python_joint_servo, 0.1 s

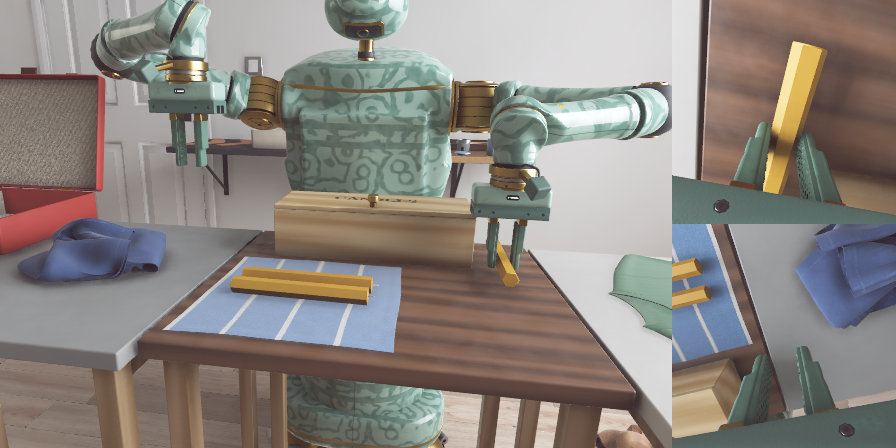R joints 137 55 -102 115 -109 115 -158, 485 -246 179, 0 0 -100, -1 -100 0, 24. L joints 110 63 -98 126 119 -102 94, 457 265 33, 0 0 -100, -1 -100 0, 24. Torso joints 152. Base. Camera 1188 120 272, -95 -17 -26, -18 98 2
right.servo_j([2.388, 0.956, -1.772, 2.016, -1.896, 2.003, -2.756])
right.gripper.move(0.024)
left.servo_j([1.925, 1.102, -1.703, 2.201, 2.074, -1.784, 1.649])
left.gripper.move(0.024)
torso.move(0.152)
base.move(0.000, 0.000, 0.000)

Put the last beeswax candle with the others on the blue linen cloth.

left.servo_j([2.019, 1.104, -1.687, 2.203, 2.206, -1.864, 1.681])
left.gripper.move(0.016)
